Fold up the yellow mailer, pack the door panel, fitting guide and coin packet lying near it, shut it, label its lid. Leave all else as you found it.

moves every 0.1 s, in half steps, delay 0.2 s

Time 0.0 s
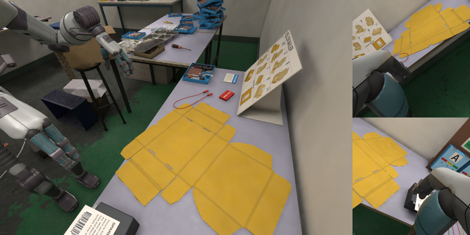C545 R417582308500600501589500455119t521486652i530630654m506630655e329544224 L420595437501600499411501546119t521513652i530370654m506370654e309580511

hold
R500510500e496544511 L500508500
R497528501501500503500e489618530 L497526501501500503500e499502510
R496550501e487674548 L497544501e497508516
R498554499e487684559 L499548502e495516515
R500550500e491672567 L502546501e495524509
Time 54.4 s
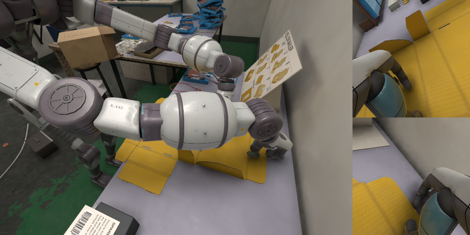C545 R575631328493600499599507507016t524532633i526584635m509554593e442560317 L535628361502600507519493598031t522478652i524411647m509444578e483573476

Ri500497501
hold
Ri500496501
R497516501
R497514503i501495500
hold
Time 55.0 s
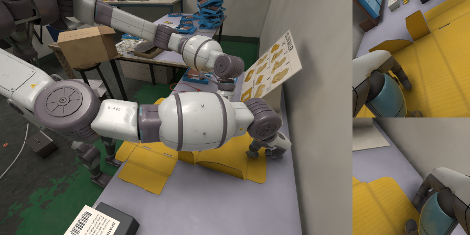C545 R574630328493600500599507507017t524532633i525586636m509554593e441560315 L535628361502600507519493598031t523478652i524411647m509444578e483573476

Ri501493498
hold
Ri501492497
hold
R497512501i501491497
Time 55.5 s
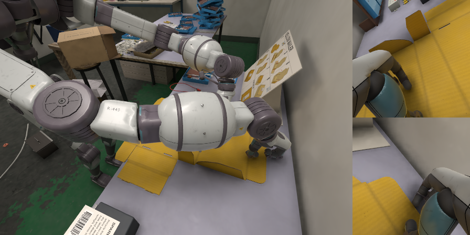C545 R574630328492600500599508507018t524532633i525587636m509554593e441560314 L535628361502600507519493598031t523478652i524411647m509444578e483573476

R497508501
R499504502i502490497
R499500502
Ri502489496
hold
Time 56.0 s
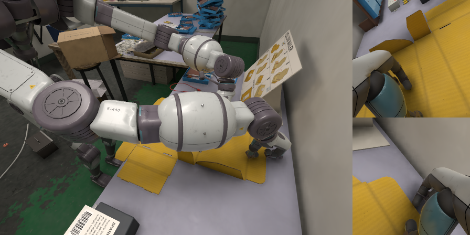C545 R574630328492600499599508507018t524532633i525586637m509554593e441560314 L535628361502600507519493598031t523479652i524411647m509444578e483573476

Ri502489495
hold
R501506504i502489495
R501500504i502489495
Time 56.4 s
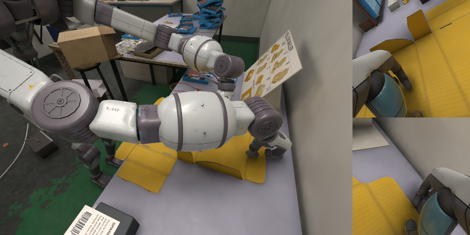C545 R574629328492600499599508507017t524532633i525585636m509554593e441559313 L535628361502600507519493598031t523479652i524411647m509444578e483573476

R499494502
R497490503i502489495
R494488504
R493484508
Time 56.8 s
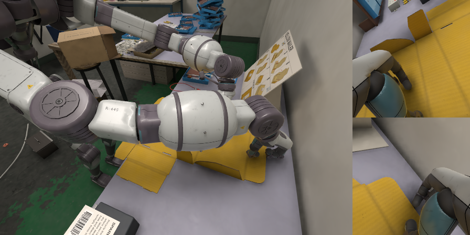C545 R573627327492600499599509507016t524533633i525584635m509554593e440559312 L535628361501600507519493598031t523479652i524411647m509444578e483573476

R493484508500500500500i501494497
R500492500i499506503
Ri498508504
Ri499507503
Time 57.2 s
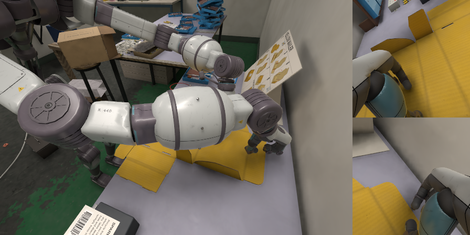C545 R571623329492600499599508507012t524532633i527575631m509554593e439558309 L535628361502600507519493598031t523478652i524411647m509444578e483573476

R504508499
hold
R508510496
R519518490492502497500
R529528483487504493500
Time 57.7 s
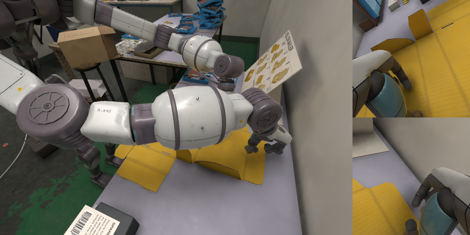C545 R571623329492600499599508507016t524533633i526583635m509554593e439558308 L535628361502600507519493598031t523478652i524411647m509444578e483573476

R526538486489504494500
R517542493
R508536496
R505524498
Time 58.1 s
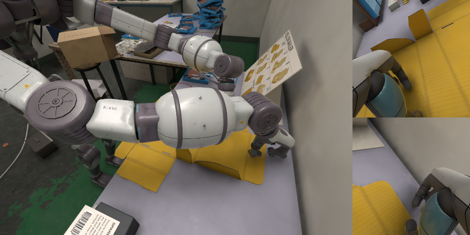C545 R575628326495600493600505504016t524532633i526583635m509554593e441559313 L535628361502600507519493598031t523478652i524411647m509444578e483573476

R504516499
hold
hold
R499510502
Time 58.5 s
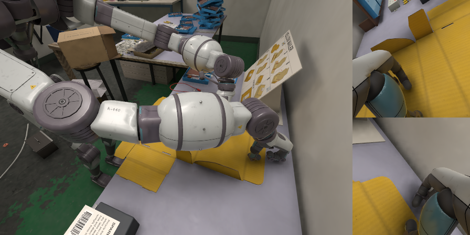C545 R576631326496600493600505504016t524532633i526583635m509554593e441560314 L535628361502600507519493598031t523478652i524411647m509444578e483573476

R492512506i499501501
R487512506
R488510504e488500479
R493512502
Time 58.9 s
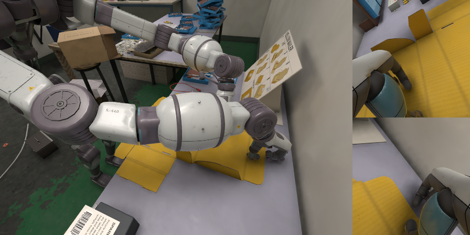C545 R575631326496600493600504504016t524532633i526583635m509554593e440561312 L535628361502600507519493598031t523478652i524411647m509444578e483573476

hold
hold
Ri500497500
hold
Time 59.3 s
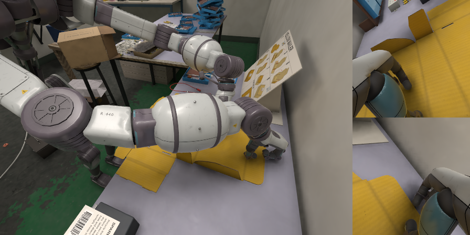C545 R573631327496600493600504504017t524532633i525586636m509554593e438561309 L535628361502600507519493598031t523478652i524411647m509444578e483573476

R501514498i500496500
R498512499
R498510499499500504500i501495499
R501506498i501494498
R501502498501500504500i501493498
R501498498501500504500i501492497
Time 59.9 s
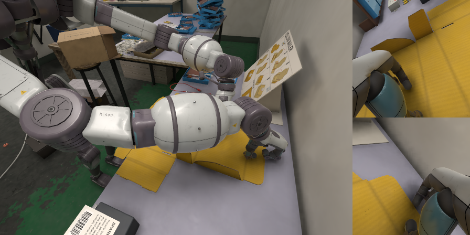C545 R572630327496600493600505504018t524532633i525587637m509554593e438561309 L535628361502600507519493598031t523478652i524411647m509444578e483573476

R503494499500500506500i501491497
R502494501500500506500
Ri502491496
R503502503i502491496
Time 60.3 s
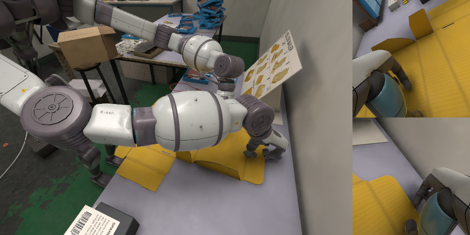C545 R572629327493600493600507503018t524532633i525587637m509554593e438560309 L535628361502600507519493598031t523478652i524411647m509444578e483573476

Ri502490496
Ri502490496
hold
R501504503i502490495
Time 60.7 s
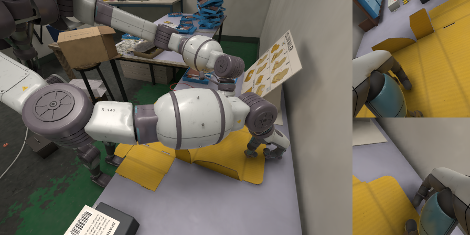C545 R572628327492599493600508503017t524532633i525585636m509554593e439559310 L535628361502600507519493598031t523479652i524411647m509444578e483573476

L501546504
L501550504
hold
L502552505
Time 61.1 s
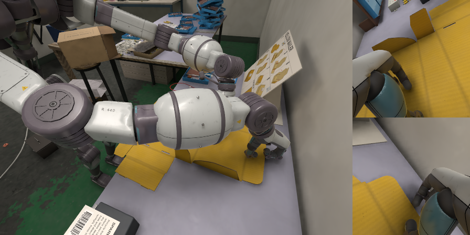C545 R572628326492599493600508503016t524533633i525585636m509554593e439559310 L535628361502600507519493598031t523479652i524411647m509444578e483573476

Ri502490495
Lt499499500
hold
hold
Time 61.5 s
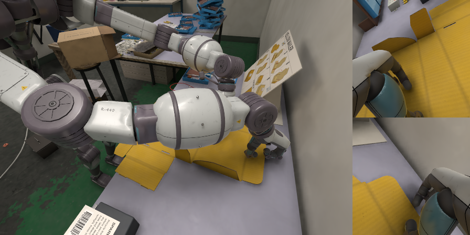C545 R572628326492599493600508502016t524533633i525584635m509554593e439559310 L535628360502600507519493598032t523480651i524412646m509444578e483573475

R501504504501500503500i502490495 Li498495502
R497504503501500504500 L502552507
R495500502500500506500i502489495
R495498502500500506500
R498494506501500509500 Lt499499501
R497494508501498509500
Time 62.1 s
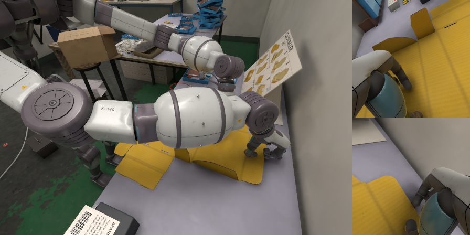C545 R571627326489599493599511501017t524533633i525585635m509554593e439558310 L535628360502600507519493598032t523480651i524412646m509444578e483573475

R499498508500498506500
Ri500498500
Ri499507504
Ri498508504
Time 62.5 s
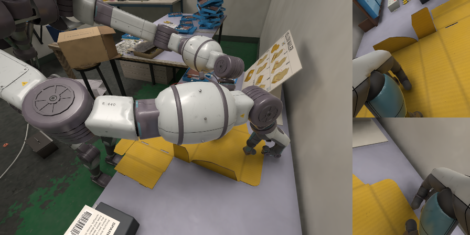C545 R569625327485599492599515501011t524533633i527574631m509554593e440556311 L535628360502600507519493598031t523479651i523411646m509444578e483573475

Ri499506502 L504554506
hold
R510510497
hold
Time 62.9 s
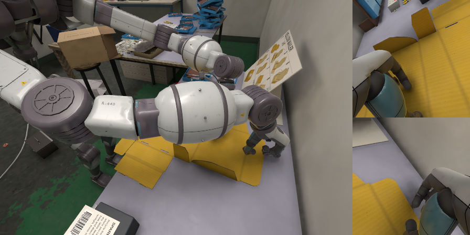C545 R569625327485599492599515501015t524532633i526582635m509554593e440556311 L535628360502600507519493598032t523480651i524412646m509444578e483573475

hold
R507510498
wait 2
R503506480503510503500t500496500i499504500 L501522509
R496504463506520506500t500493501i499507500 L493494514
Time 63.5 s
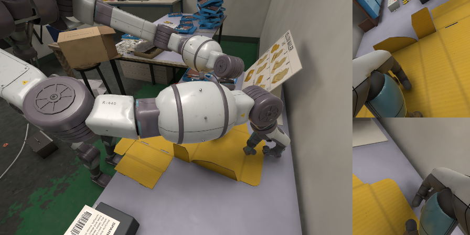C545 R570625327485599492599515501016t524533633i526584635m509554593e441556312 L535628360502600507519493598032t523480651i524412646m509444578e483573475

R491498452508526507500t500494500 L463484527496496501500
R488492457508526507500 L428480542498492499500t500498500i500500501
R484490460506526506500 L404482555498490499500t500497500i500502500e475504599
R487496472504520506500t500499500i500501500 L419488548497492501500t500496499i500503499e479500584
